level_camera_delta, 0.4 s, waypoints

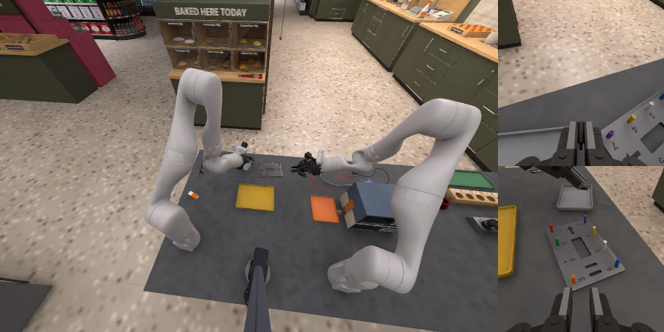R 259 733 563, -77 57 30, 36 -1 93, 16. L 5 737 646, 48 60 64, 85 -12 -52, 6. Camera 820, 0 78 62, 100 0 0

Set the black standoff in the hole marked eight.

L536483485513550495501
